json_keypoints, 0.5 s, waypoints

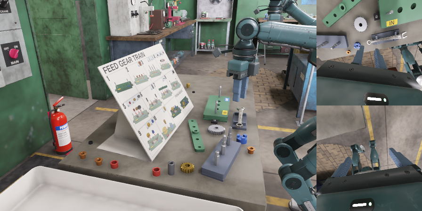R 328 -129 1084, 0 0 -100, 0 -100 0, 110. L 469 529 989, 0 0 -100, -45 -89 0, 31. Base. Camera 494 1311 1274, 28 -88 -39, -95 -30 -2
{"right": {"points": [328.2, -128.6, 1204.1, 328.2, -63.6, 1084.1, 328.2, -193.6, 1084.0]}, "left": {"points": [469.5, 529.1, 1108.6, 458.1, 506.8, 988.6, 480.7, 552.0, 988.7]}, "base": [0.0, 0.0, 0.000]}

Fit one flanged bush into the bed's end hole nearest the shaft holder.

{"base": [-1.8, 12.1, -0.012]}
